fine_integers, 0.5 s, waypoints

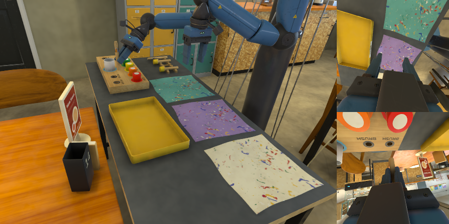R 624 -88 144, 66 33 -67, -44 90 1, 14. L 352 132 214, 4 -3 -100, -96 -26 -3, 60. Base. Camera 663 914 509, -23 -81 -54, -97 24 5
62425,-8788,14433,-5184,22646,2438,1379,35162,13234,21440,-24921,19087,-733,5983,0,0,0

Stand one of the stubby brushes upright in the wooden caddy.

63464,-8099,10168,-5170,22368,2420,910,35136,13217,21442,-24922,19088,-735,5983,0,3,1
